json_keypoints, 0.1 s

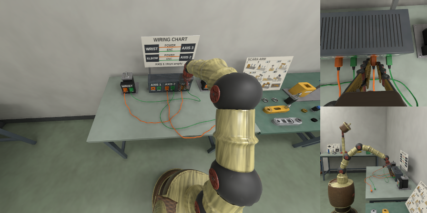R 741 214 72, 31 11 -95, 32 -95 0, 19. Camera 50 213 702, 58 16 -80, 26 -96 0
{"arm": {"points": [703.8, 200.6, 185.3, 734.3, 232.1, 71.9, 746.9, 195.5, 71.8]}}

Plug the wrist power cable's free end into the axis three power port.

{"arm": {"points": [702.7, 200.0, 185.1, 729.2, 242.3, 71.7, 749.3, 183.8, 71.5]}}
